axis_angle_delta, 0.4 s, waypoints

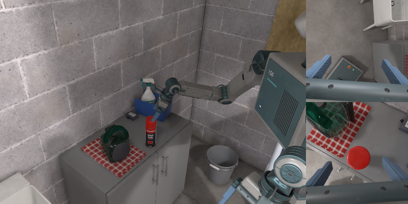R 537 -443 238, 43 -8 -90, -19 -98 0, 108. L 412 384 488, 32 -5 -95, 54 -81 22, 110. Camera 689 735 1074, -10 -84 -54, -99 10 3

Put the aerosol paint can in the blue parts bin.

right position: 0.3 -0.4 -3.7; rotation: -0.03 0.23 -0.97 1.1
left position: 0.1 0.0 0.0
